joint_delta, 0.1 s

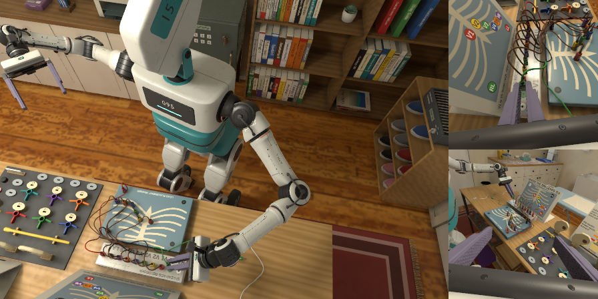R joints 139 115 -101 98 -43 100 -54, 309 -431 353, 42 79 -44, 88 -47 0, 128. L joints 40 57 -39 94 -84 63 -44, 542 230 106, 33 -63 -71, -88 -47 0, 11. Torso joints 318. Base. Camera 639 459 1145, -48 -24 -84, -47 88 2

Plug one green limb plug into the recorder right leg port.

L497501500499501498497489 B500500500
